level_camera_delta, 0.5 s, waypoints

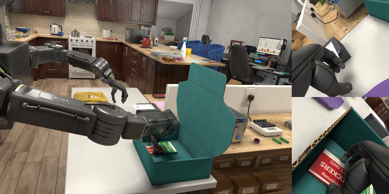R 71 506 833, 0 100 1, -28 -1 96, 32, tips 13 10 99, 13 71 100, 5 38 53, -9 36 47, -18 35 42. L -105 390 1079, 2 100 0, -96 2 -28, 30, tips 13 -18 104, 18 -61 106, 4 -61 105, -11 -61 102, -23 -63 91. Base. Camera 1302, 3 31 95, 100 -9 0

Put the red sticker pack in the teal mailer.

R494503498500500500498t498501500i500499500m500500500r500500500l500500500 L501500500500500500499t500500500i500501500m500500500r500500500l500500500
